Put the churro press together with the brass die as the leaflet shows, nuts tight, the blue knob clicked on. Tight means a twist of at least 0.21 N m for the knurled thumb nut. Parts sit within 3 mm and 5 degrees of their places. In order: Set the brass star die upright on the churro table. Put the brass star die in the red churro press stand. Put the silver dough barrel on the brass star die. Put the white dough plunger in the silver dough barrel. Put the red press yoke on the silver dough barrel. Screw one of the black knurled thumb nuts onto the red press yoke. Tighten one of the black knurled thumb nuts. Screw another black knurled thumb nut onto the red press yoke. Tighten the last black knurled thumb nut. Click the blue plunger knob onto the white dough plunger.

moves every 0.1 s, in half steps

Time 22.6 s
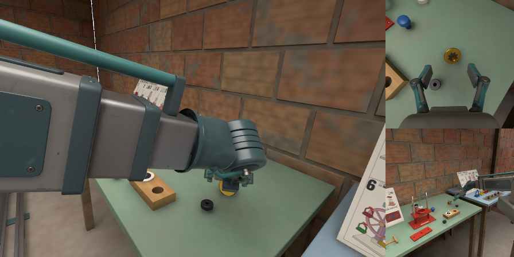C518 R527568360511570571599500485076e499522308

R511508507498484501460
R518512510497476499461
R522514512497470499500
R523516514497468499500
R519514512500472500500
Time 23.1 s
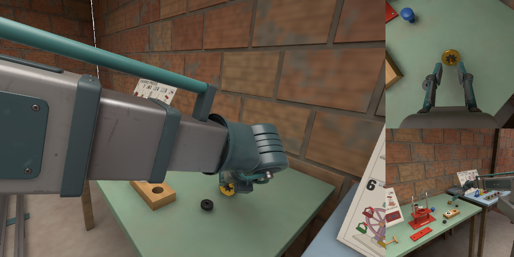C518 R530571362499571571600500502034e508524310

R515514512500476500500
R508524521500484500500
R503536531
R501540535
R499532529
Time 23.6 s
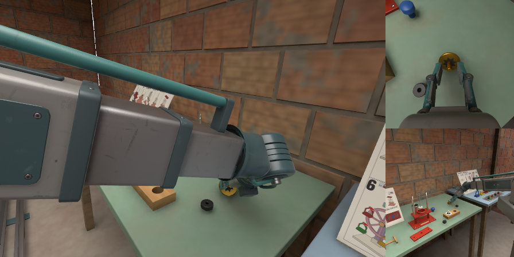C518 R532577367492571570599500511034e515529315

R499518517
R498510508
hold
hold
hold
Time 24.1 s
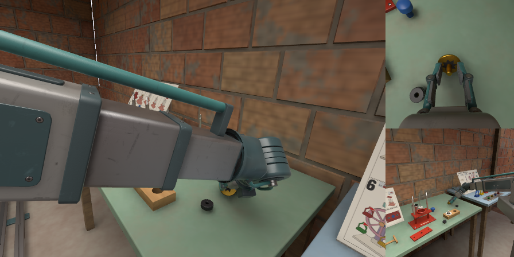C518 R532578368492571570599500511034e515531317

R500500500500500500466
hold
hold
hold
hold
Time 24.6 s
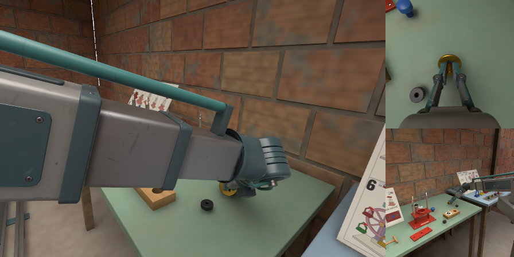C518 R532578368492571570599500511012e515531317

hold
hold
hold
R500498500
R500486500
R498472501498500501500
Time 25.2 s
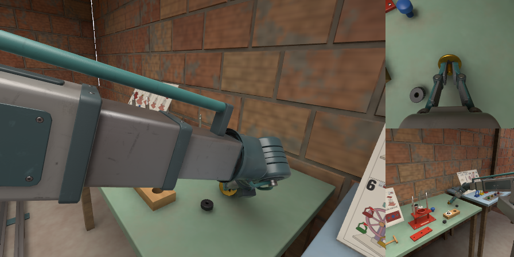C518 R532578368492571570599500511011e515531317

R492458503494506506500
R479450504486510511500
R449446508479516515500
R417444514474520519500
R390448519473522517500
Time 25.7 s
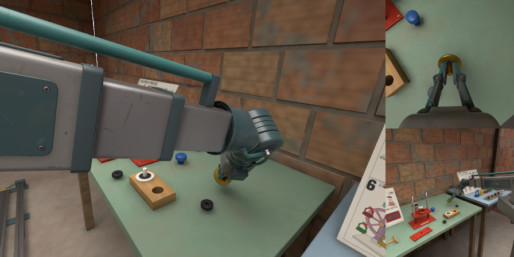C518 R525569370491577563600508504011e509520321

R376454523475520516500
R369460525475522516500
R366464527473524517500
R365466530470526516500
R367466536470526516500
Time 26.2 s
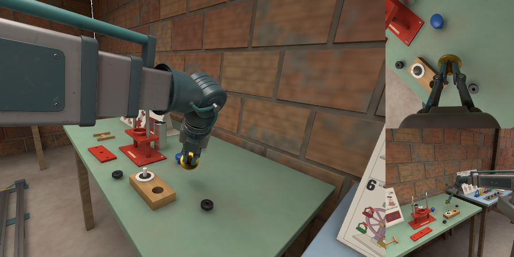C518 R499561375491587548597518485011e486508331

R370464545469528515500
R373464553471528514500
R378464562470528512500
R382464568470530512500
R388464577469530510500
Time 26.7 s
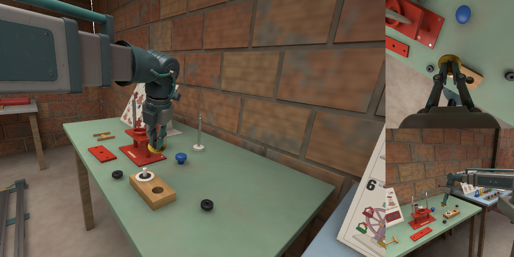C518 R474554386491595529590521462011e465499349

R392464584469530510500
R396464591469530507500
R401466595469530507500
R404466600470530505500
R409466599472528504500
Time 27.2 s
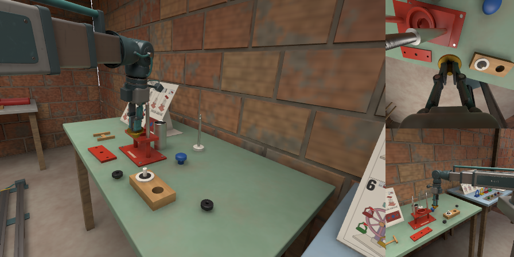C518 R453547405490599510579514440011e450491376

R423470600472528504500
R440476594473528502500
R473486581475524501500
R501496566478520499500
R534504559
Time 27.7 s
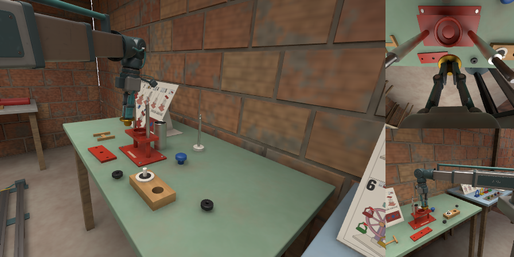C518 R443543423489599493567502425011e443488402

R555512558
R553520547
R539524532500502500500
R521520518
hold
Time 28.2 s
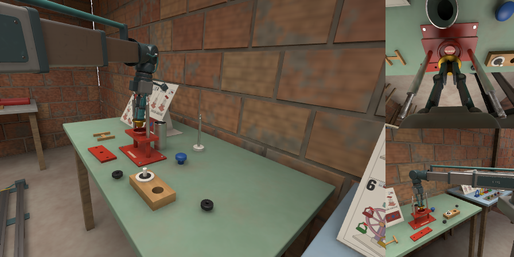C518 R451547431489599491564500423011e451491413

hold
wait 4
R499498498
R501496497
hold
hold
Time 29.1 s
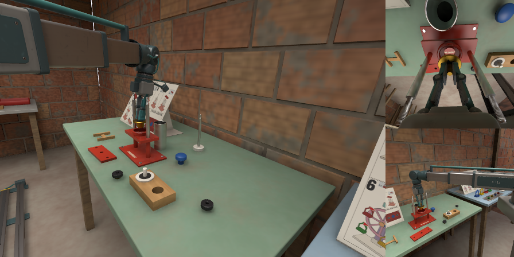C518 R452547431489599491564500423011e451491413

R500498500
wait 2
R500508500
R498520501
R498534501
R498544501
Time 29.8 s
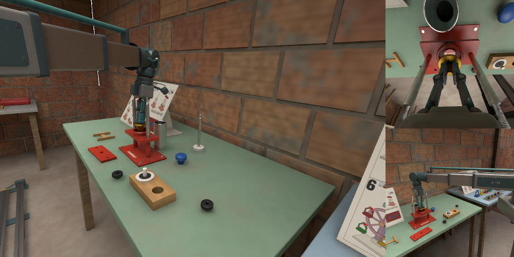C518 R452551432489599491564500423011e451494413

R500544500
R500538500
R500530500
R500524500
R499520498
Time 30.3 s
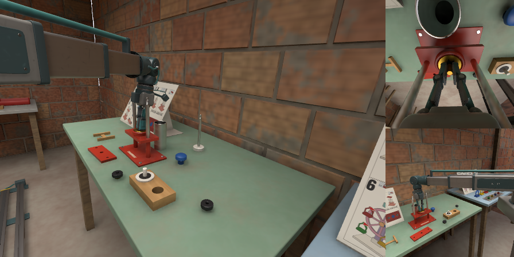C518 R452558432489599491564500423011e451500413

hold
hold
hold
R496502498498500501518
hold
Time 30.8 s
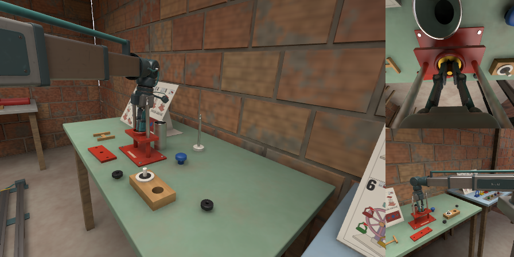C518 R452559432489599491564500423015e451501413

R497500499
hold
hold
R500500500
R500498500
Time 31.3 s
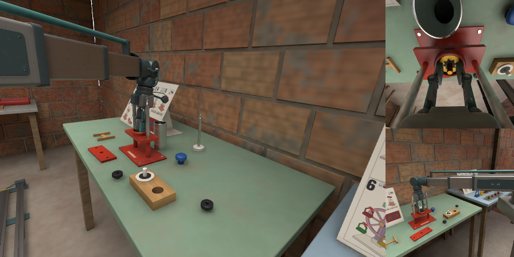C518 R452559431489599490564500423029e451502413

R500488500
R500474500
R501452502502498499500
R506434506503494498500
R522424524507488496500
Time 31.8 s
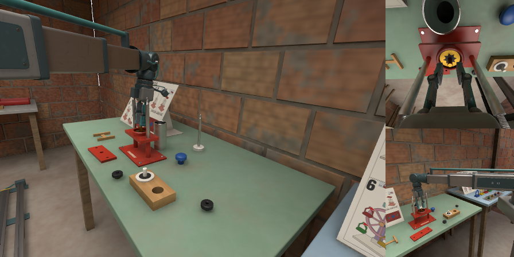C518 R452551432490599491565500424029e451496413

R542426545509482492500
R561438568511480491500
R570456579510480489500
R567480574510480489500
R554504561508482490500
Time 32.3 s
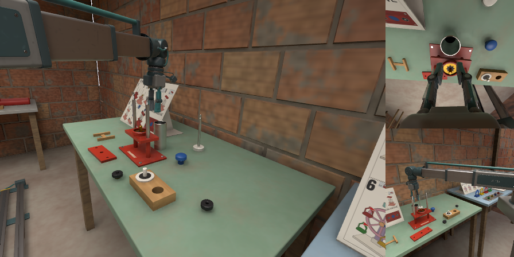C518 R464541445497600497575500434029e458486422

R536522539507484493500
R520530521506490494500
R508524509
hold
hold
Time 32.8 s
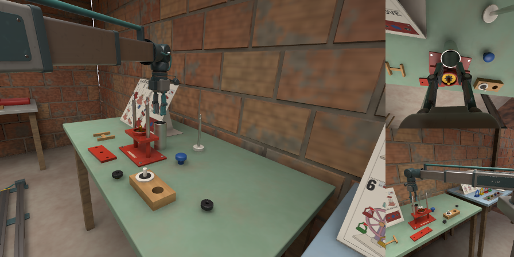C518 R468545449500600500579500438029e460489425

hold
hold
R502504499500500500540
R502508499500500500540
R503514498500500500540
R502516499500500500538
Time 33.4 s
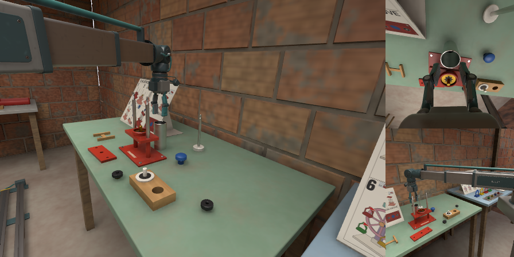C518 R468546449500600500579500438050e460490425

R503518498
R502518499
R503522498
R502530499
R502542499
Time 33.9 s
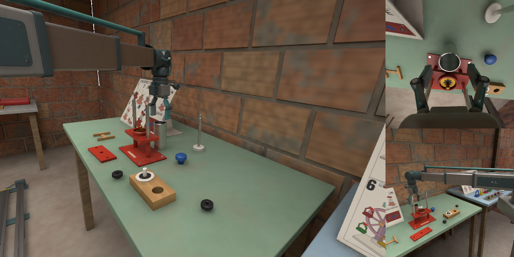C518 R468551448500600500579500438076e460494425

R500554500
R500552500
R500542500
R500524500
hold
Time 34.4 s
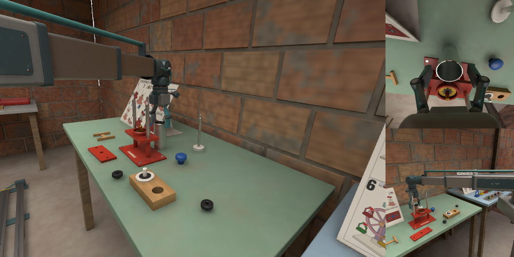C518 R468559448500600500579500438076e460502425

hold
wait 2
R500500500500500500460
R500500500500500500460
R500500500500500500460
hold
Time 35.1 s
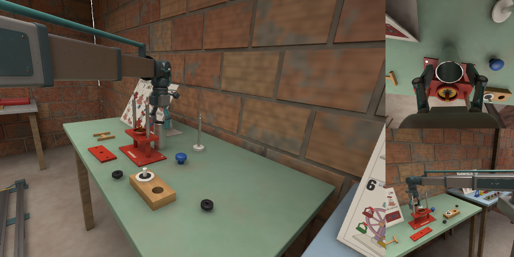C518 R468560448500600500579500438067e460502425

R500500500500500500460
R500500500500500500460
R500500500500500500490
R500500500500500500490
R500494500500500500490
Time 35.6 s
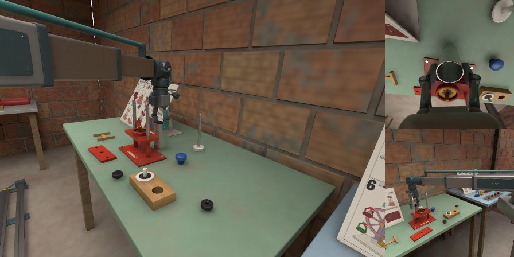C518 R468560448500600500579500438054e460502425

R500480500
R500452500500496500500
R500420500500488500500
R499392498500482500500
R498372497500478500500
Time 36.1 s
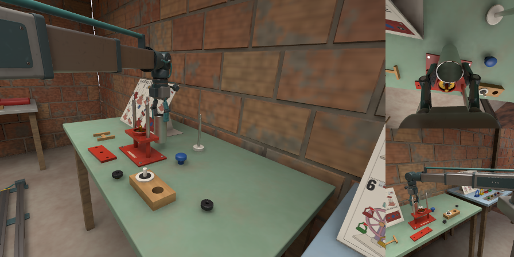C518 R468550448500600500582500442054e460493425

R490366487500476500500
R478368476500472500500
R459386457500470500500
R440414438500470500500
R428452427500470500500
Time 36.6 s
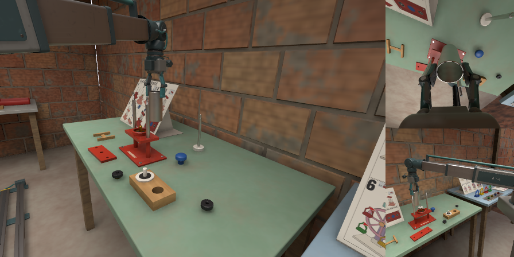C518 R463525443500600500591500459054e455472419

R427490425500472500500
R442516437500476500500
R463532459498482501500
R481532481498488501500
hold
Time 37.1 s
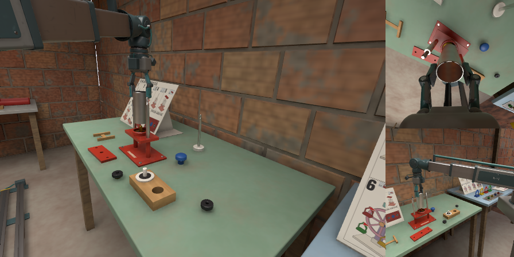C518 R452527432500600500596500474054e446473408

hold
hold
hold
R500510500
R500520500
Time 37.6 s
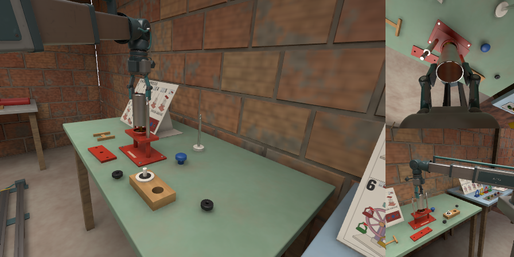C518 R452529431500600500597500475054e446475408

R500532500
R500536500
R500536500
R500528500
R500518500
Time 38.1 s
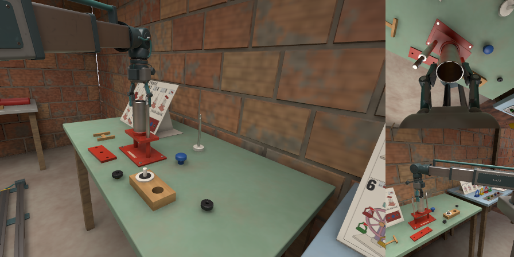C518 R452535431500600500597500475054e445480408

hold
hold
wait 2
R500502500500500500515
hold
hold
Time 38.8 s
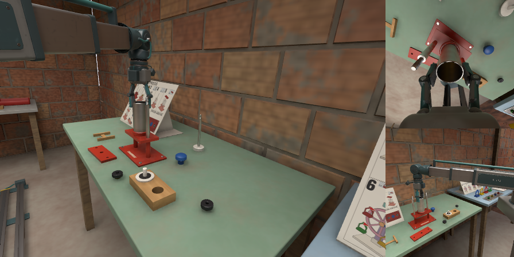C518 R452536431500600500597500475056e445481407

hold
hold
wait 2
R500498500
R500496500
R500486500
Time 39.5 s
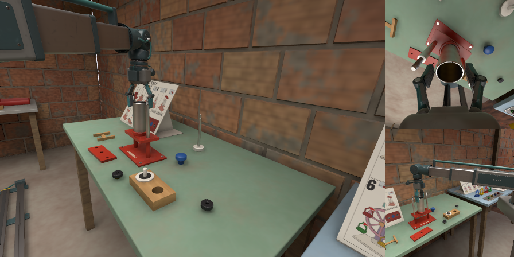C518 R452536431500600500597500475069e445481408

R500470500
R500444500
R506424501
R526426507500498500500
R554444516500496500500
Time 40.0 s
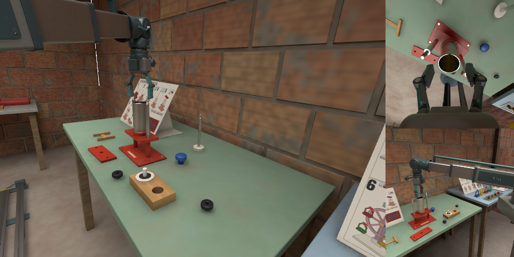C518 R453526432500600500597500475069e446472408

R587470526500494500500
R613492533
R628508538500494500500
R634516541
R636522540500494500500
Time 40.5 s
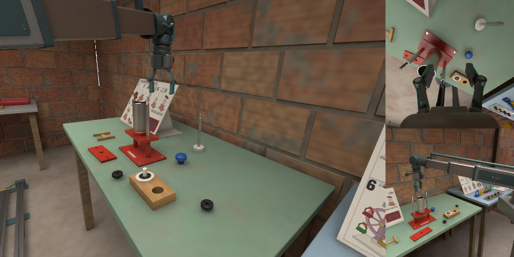C518 R474523438500600500598500479069e466470415

R636524540
R635526539502496499500
R633530540502496499500
R624540536502494499500
R612548532499494498500
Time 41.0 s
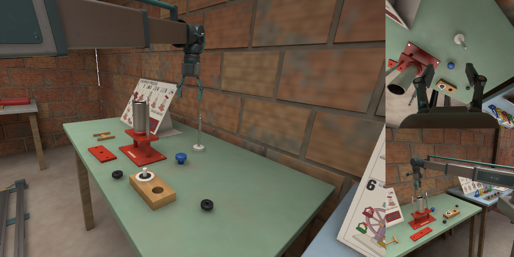C518 R501529446500600500598501482069e490475423

R578550522
R543546513
R518532506500498500500
hold
hold
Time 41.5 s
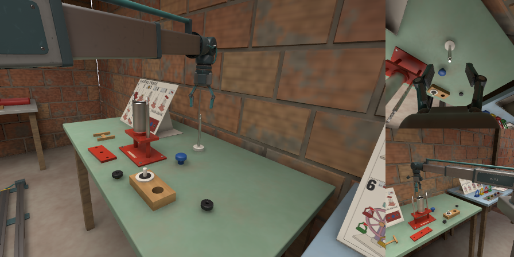C518 R511537449500600500599500484069e499482427

hold
hold
R500512500502500499466
R499528498
R499552498
R499568498
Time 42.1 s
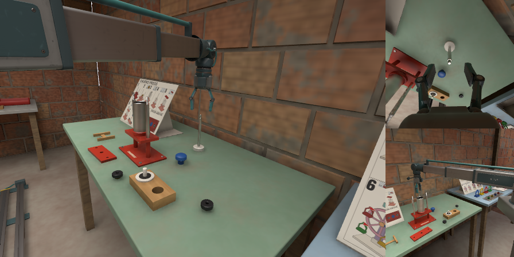C518 R512539448500600500599500484064e499485426

R500576500
R500574500
R500562500
R500546500
R500526500
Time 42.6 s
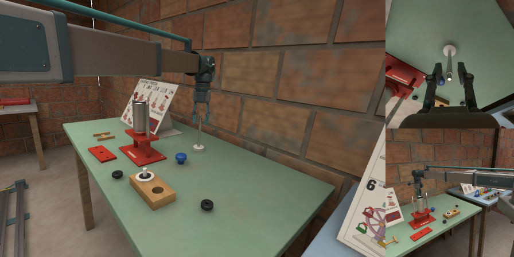C518 R511554448500600500599500484035e499497426

hold
hold
hold
R500500500500500500464
hold
hold
